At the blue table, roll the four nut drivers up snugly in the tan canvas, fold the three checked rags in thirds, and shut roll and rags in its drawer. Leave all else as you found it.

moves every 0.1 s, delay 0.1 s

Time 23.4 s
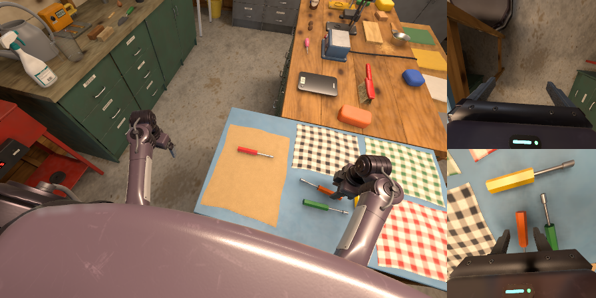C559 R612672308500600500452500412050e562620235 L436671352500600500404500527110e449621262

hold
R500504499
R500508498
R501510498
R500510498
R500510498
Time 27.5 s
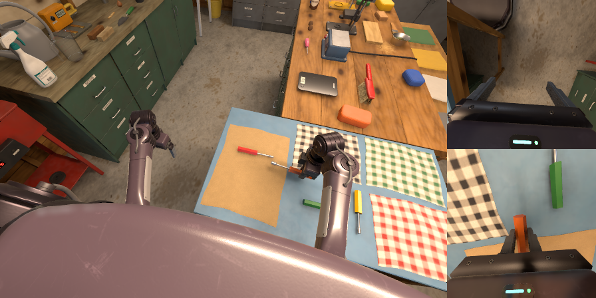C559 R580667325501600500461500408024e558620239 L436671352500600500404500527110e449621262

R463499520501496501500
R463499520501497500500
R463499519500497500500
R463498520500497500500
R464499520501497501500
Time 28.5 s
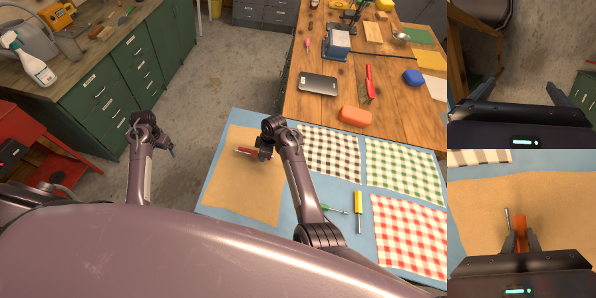C559 R546672345501600499471500404024e557613257 L436671352500600500404500527110e449621262

R500511499
R501508498
R501507498
hold
R501500499
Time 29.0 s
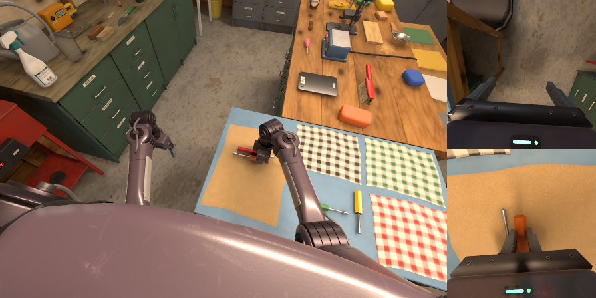C559 R545679345500600500471500404024e558613258 L436671352500600500404500527110e449621262

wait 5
R501499498
hold
hold
R501499499
hold
R501499499500500500510
R501499499500500500506
hold
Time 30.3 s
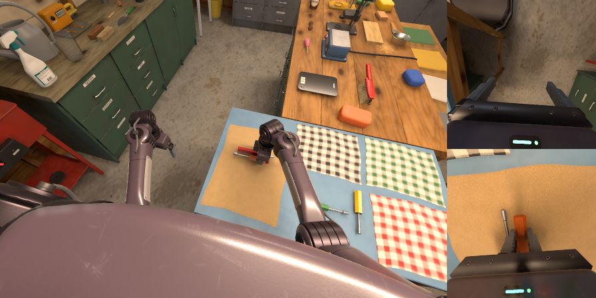C559 R545679345500600500471500404024e558613258 L436671352500600500404500527110e449621262

R500499498
hold
hold
hold
hold
R501492499
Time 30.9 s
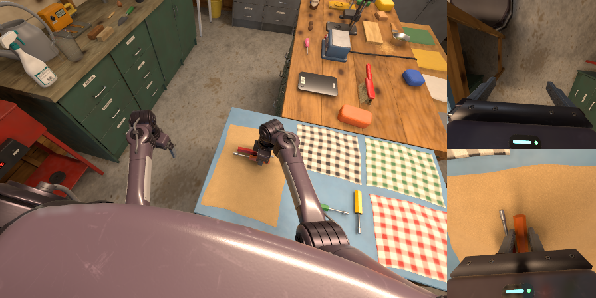C559 R545679345500600500471500404030e558613258 L436671352500600500404500527110e449621262

R501485499
R501481498
R503480496
R511482489
R519486480500499500504
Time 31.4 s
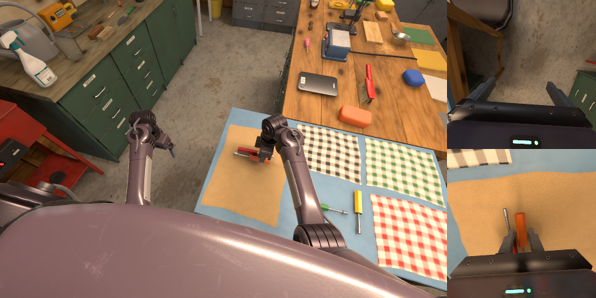C559 R546670345500600500471500404030e557613256 L436671352500600500404500527110e449621262

R527492474
R531497471500500500507
R532499469
R532499470
R532499470
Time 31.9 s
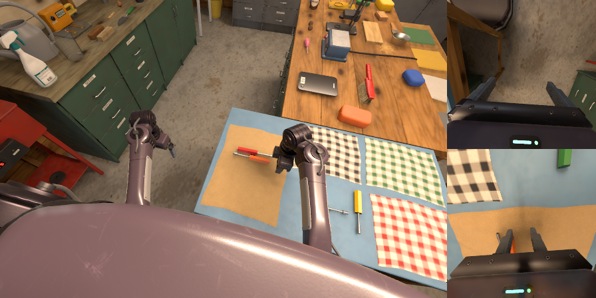C559 R562667330500600500472500404037e556619243 L436671352500600500404500527110e449621262

R531499471500499500505
R531499470
R531499469500500500503
R531500470
R531500471
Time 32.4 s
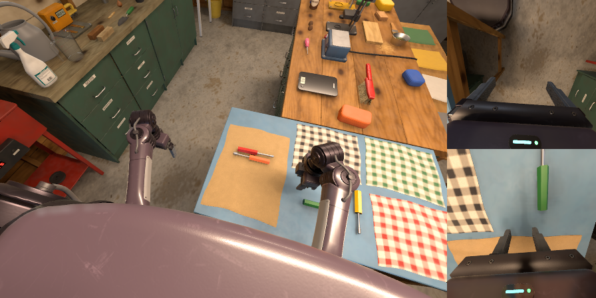C559 R579667314500600501472501404045e552621231 L436671352500600500404500527110e449621262

R531499471
R531499471499499500505
R530502470
R528505473
R520509481
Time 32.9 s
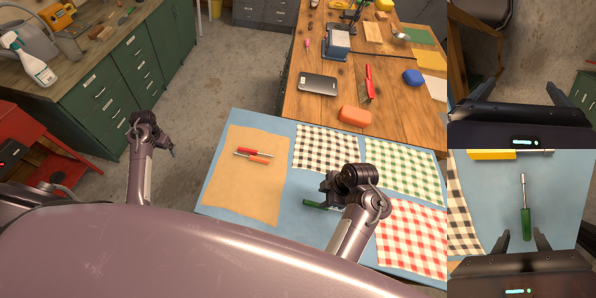C559 R596667298500600500473500404050e548621227 L436671352500600500404500527110e449621262

R510513490
R504516496
R501516499
R500516499
R499515499
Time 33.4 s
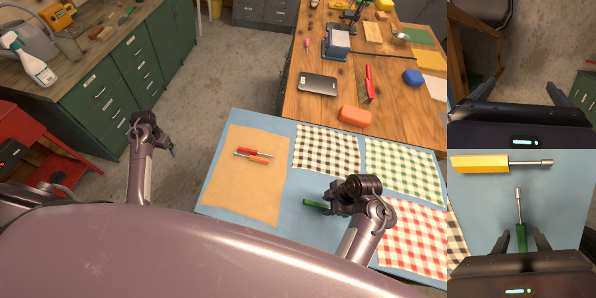C559 R600675294500600500473500404050e551621223 L436671352500600500404500527110e449621262

R500509499
R500503499
hold
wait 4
R499499500
hold
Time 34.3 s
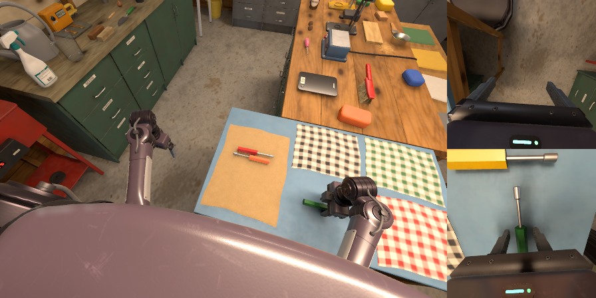C559 R600679294500600500473500404050e554621221 L436671352500600500404500527110e449621262

hold
hold
R500499499501500500460
R500499499501500500460
R500500499500500500460
hold
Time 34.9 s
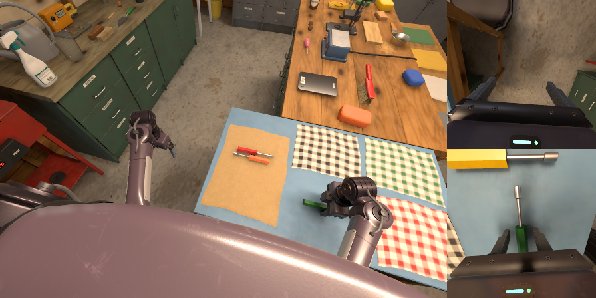C559 R600679294500600500473500404050e554621221 L436671352500600500404500527110e449621262

hold
R500499499500500500460
R500499499500500500473
hold
hold
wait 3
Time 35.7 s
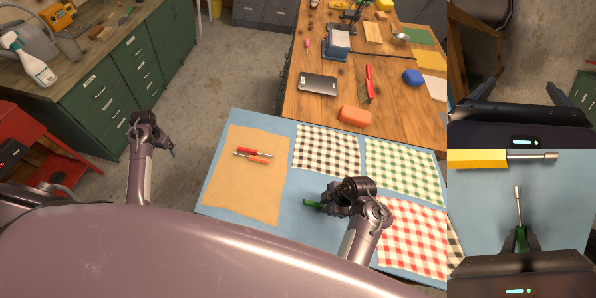C559 R600679294500600500473500404024e554621221 L436671352500600500404500527110e449621262

R499481500
R496465503
R485469512
R475481522
R471490527
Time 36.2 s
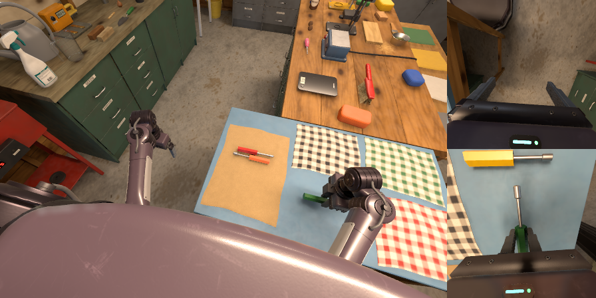C558 R596668299500600500473500404024e548621226 L436671352500600500404500527110e449621263

R471497528
R470499529
R469499530
R469498530501499500500
R469498529
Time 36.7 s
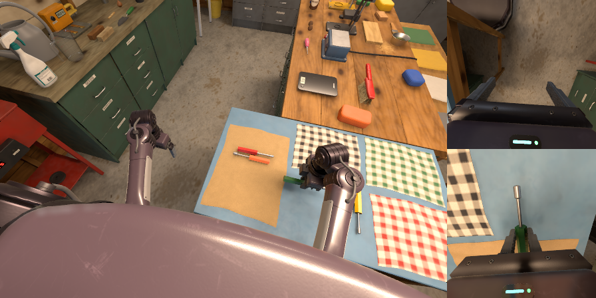C559 R579666315500600500473500404024e552621232 L436671352500600500404500527110e449621262

R469498528
R470498528
R470499529
R470499529
R470498529
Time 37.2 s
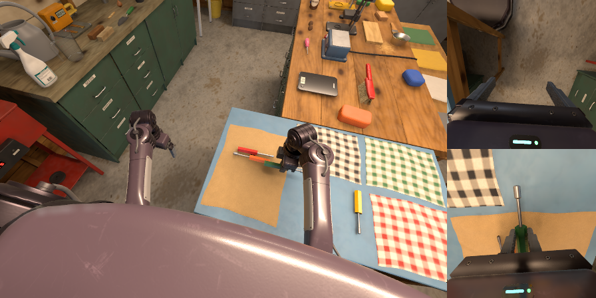C559 R562666332501600500474500403024e556619243 L436671352500600500404500527110e449621262

R469498529
R470498528
R470498528
R471500527
R474504524
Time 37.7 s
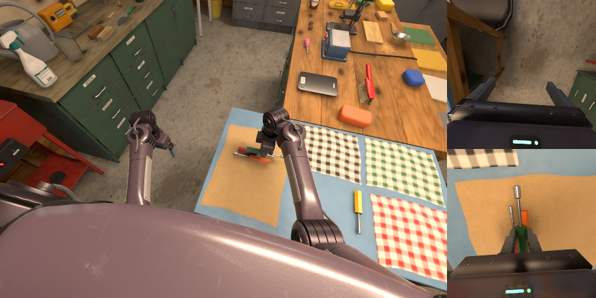C559 R545666349501600500474500403024e556612259 L436671352500600500404500527110e449621262

R483509516
R493512506
R499510500500499501500
R501507498
R501505498
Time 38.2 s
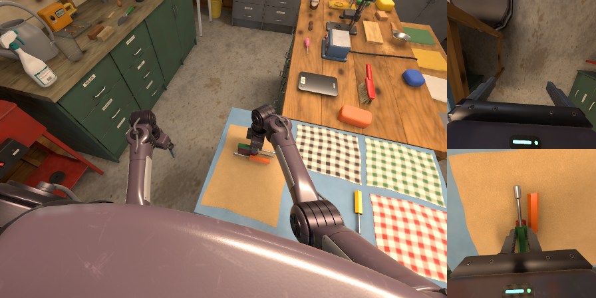C559 R538671355500600500475500403024e555606267 L436671352500600500404500527110e449621261

R500505499501500500500
hold
hold
R501499498
hold
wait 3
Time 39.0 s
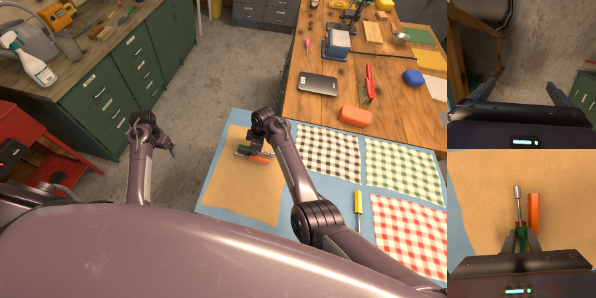C559 R538673355500600500475500403024e555606268 L436671352500600500404500527110e449621262

hold
R501499498
hold
hold
hold
R501499498500500500510
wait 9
R501499499
R501496499e503496506
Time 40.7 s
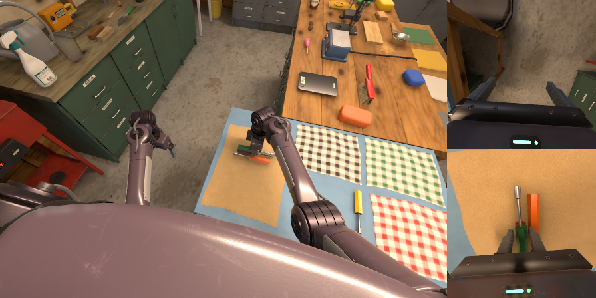C559 R538673355500600500475500403034e555607267 L436671352500600500404500527110e449621262

R501490499
R502484498
R501479497
R507480494500498500500
R520486488500492500500
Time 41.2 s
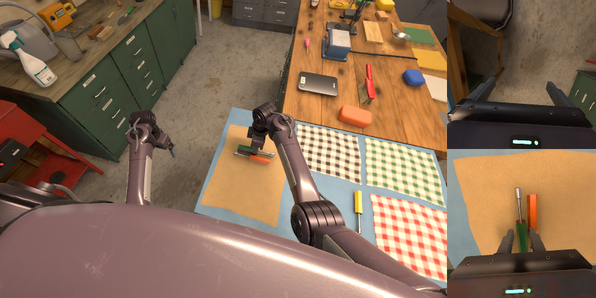C559 R539668355500600500475500403034e555607267 L436671352500600500404500527110e449621262

R531494482500486500503
R537498479500484500500
R538500478499484500504
R537500478499484500500
R538500478500484500506
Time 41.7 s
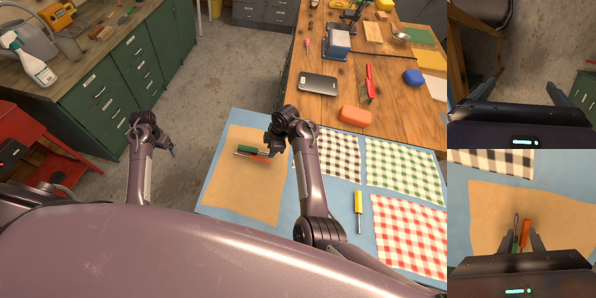C559 R554663346500600500499500400034e557612259 L436671352500600500404500527110e449621262

R538500478500484500500
R537500478500484500500
R537500478500484500500
R538501478500484500500
R538500479500484499500
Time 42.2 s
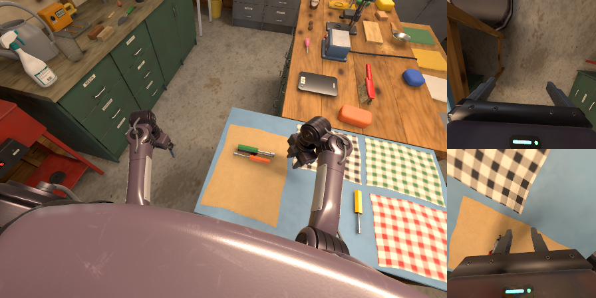C559 R575664334500600501530501405040e557615253 L436671352500600500404500527110e449621262

R537500479499484499504
R537500478499485500500e506501497
R537500478500484500505e508502495
R538500478500484500500e510502496
R537500479500484500507e511501498
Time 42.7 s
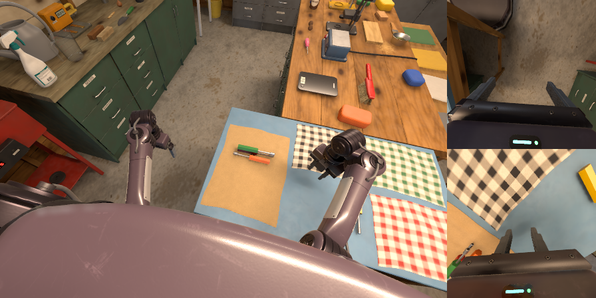C559 R596664322500600500558500419040e559616250 L436671352500600500404500527110e449621262

R537500478500484500500e512500498
R537500479500484499500e514500498
R537500479500484499500e516500498
R537500478500484500500e518498500
R537500478500484500500e519497500
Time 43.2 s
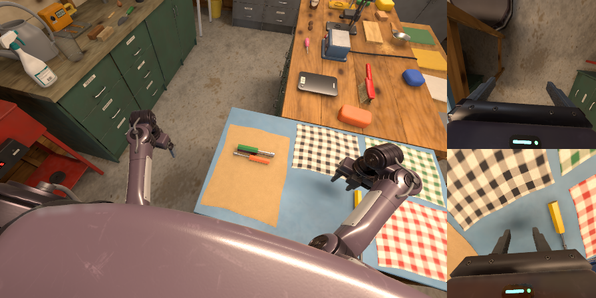C559 R617665311500600500580500440047e564616249 L436671352500600500404500527110e449621262

R535501479500484500503e521498496
R531505482500485500500e523498494
R524509486500488499500
R514515492
R505515496500499500500
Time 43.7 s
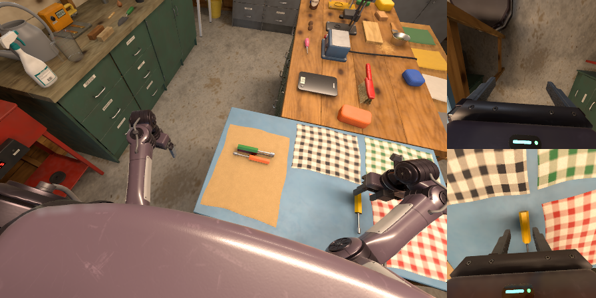C559 R635668301500600500594500465047e575616247 L436671352500600500404500527110e449621262

R500508497
hold
hold
hold
hold
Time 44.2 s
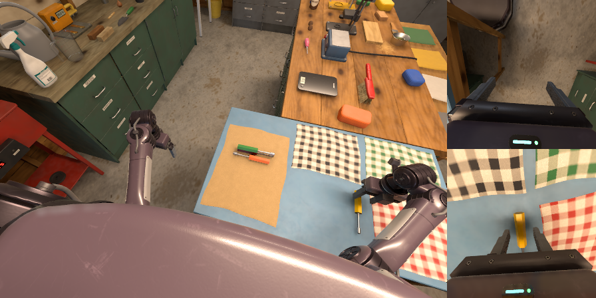C559 R636672300500600500594500466050e579616243 L436671352500600500404500527110e449621262

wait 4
R498499500
hold
R499499499
hold
hold
R499504499
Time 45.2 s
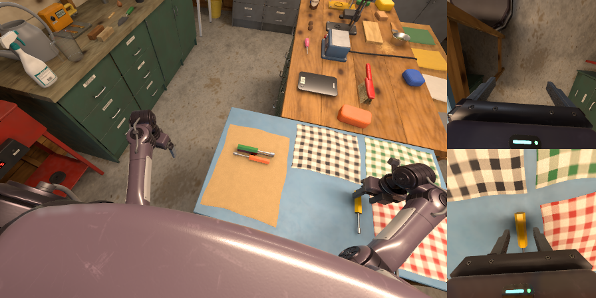C559 R636672300500600500594500466050e579616243 L436671352500600500404500527110e449621262

R499511499
R499515498
R500514498
R499509499
hold
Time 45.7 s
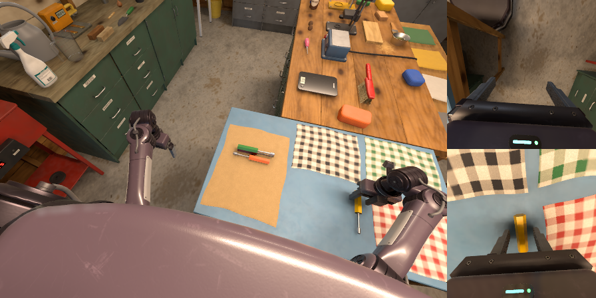C559 R636677300500600500594500466050e583616238 L436671352500600500404500527110e449621262

hold
hold
R500499499
R500499499500500500460
R499499499500500500460
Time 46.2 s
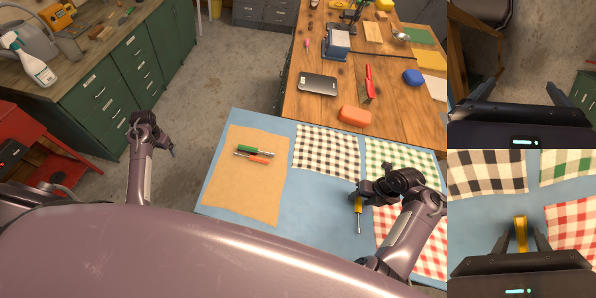C559 R636679300500600500594500466050e583616238 L436671352500600500404500527110e449621262

R499499499500500500460
hold
R499499499500500500460
R499499499501500500467
hold
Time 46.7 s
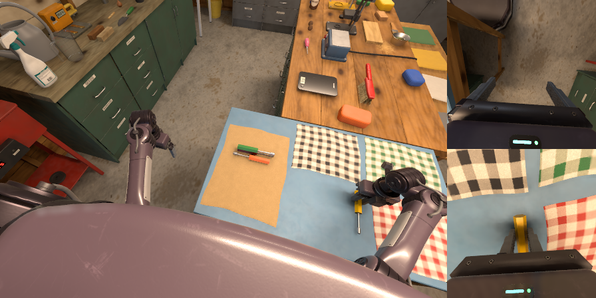C559 R636679300500600500594500466024e583616238 L436671352500600500404500527110e449621262

hold
hold
hold
R499480501
R497463502
R488466504499505500500
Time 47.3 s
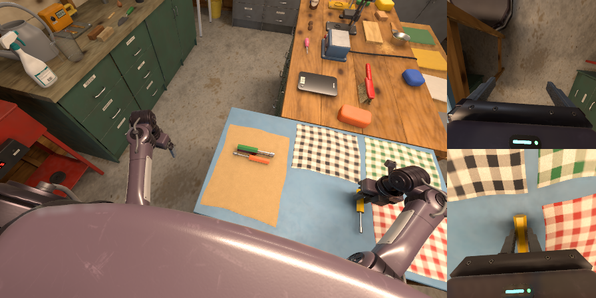C559 R636673301500600501594500466024e581616240 L436671352500600500404500527110e448621262

R477477508499510500500
R470486512500514499500
R467494514500516500500
R466498514500516500500
R467498515500515500500
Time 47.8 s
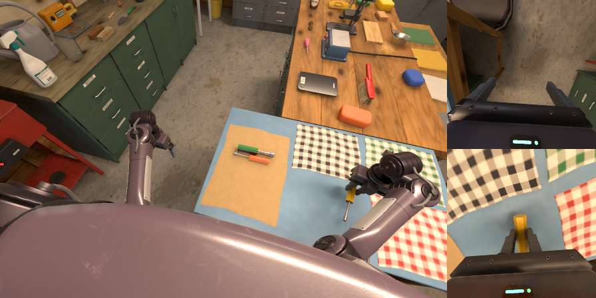C559 R622665307500600500583500445024e566616249 L436671352500600500404500527110e449621262

R466499515500515500500
R465499515500516501500
R466498515501516500500
R466498515501516500500
R467499515500516500500
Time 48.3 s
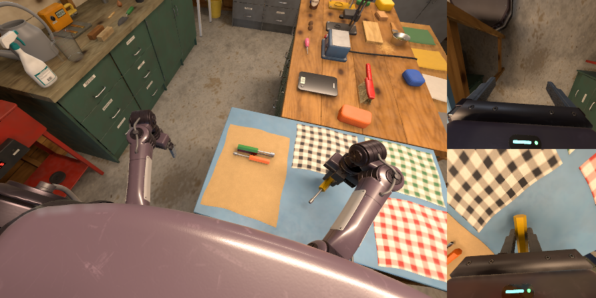C559 R603664316501600500563500422024e559618246 L436671352500600500404500527110e449621262

R466499515500516501500
R467499514500516501500
R467498515500516500500
R466498515500516500500
R466498515501516500500
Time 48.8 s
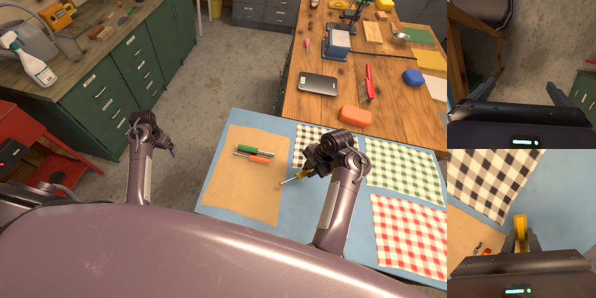C559 R584664325500600500536499407024e556618244 L436671352500600500404500527110e449621262

R467498515501516500500
R468499514500515500500
R467499515500515501500
R466498515501516501500
R466498515501516500500
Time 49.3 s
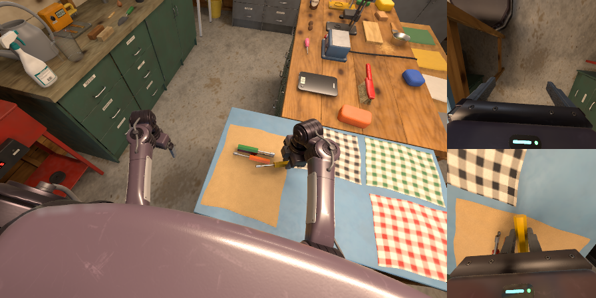C559 R565664334500600500506500400024e556618247 L436671352500600500404500527110e449621262

R467498514500516500500
R467499514500516501500
R468500515501515501500
R477505512500511500500
R487510508500507500500
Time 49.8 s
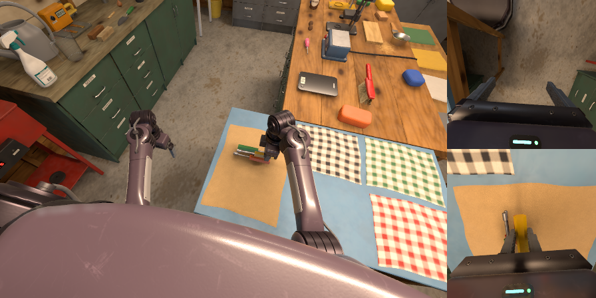C559 R547664343500600500476500403024e555615253 L436671352500600500404500527110e449621262

R494513505
R499513502
R501510500
R501507499
R501506499
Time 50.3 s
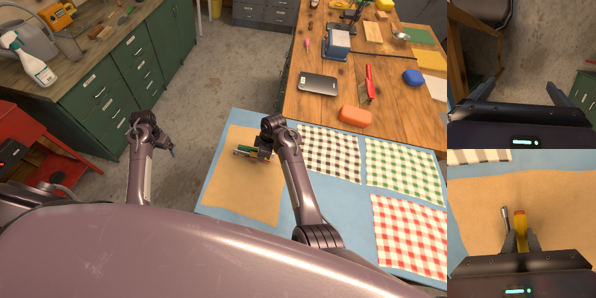C559 R545671345500600500472500404024e556614256 L436671352500600500404500527110e449621262

R501506499500501500500
R501503499
hold
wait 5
R502500498
hold
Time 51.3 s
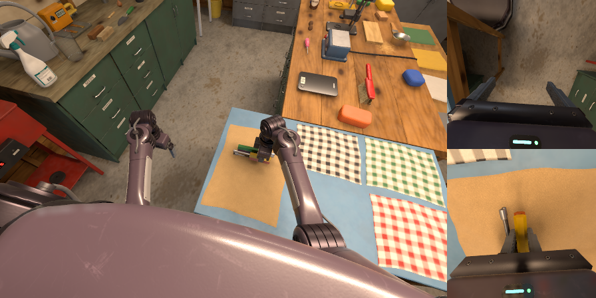C559 R545673345500600500471500404024e556614256 L436671352500600500404500527110e449621262

hold
hold
R500499499500500500510
R500499499500500500505
hold
hold
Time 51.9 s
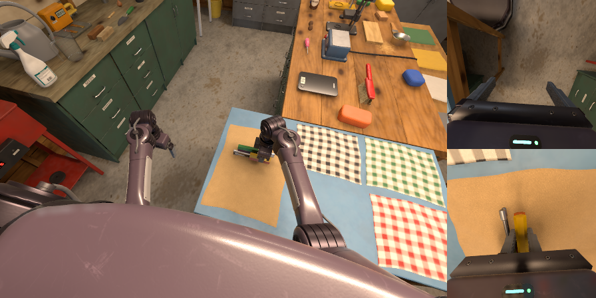C559 R545673345500600500471500404024e557614256 L436671352500600500404500527110e449621262

hold
hold
hold
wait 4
Re498501499
hold
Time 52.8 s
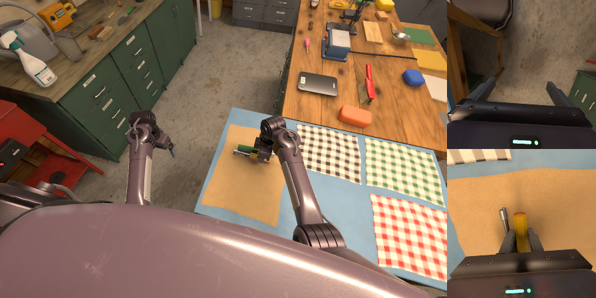C559 R545673345500600500471500404029e557614256 L436671352500600500404500527110e449621262

R500497498
R501493499
R501491499
R501490499
R501489499
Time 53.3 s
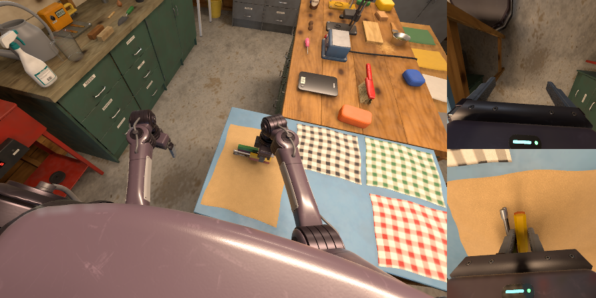C559 R545671345500600500471500404029e556614255 L436671352500600500404500527110e449621262

R501487498
R500488498
R500493499
R501498499
hold
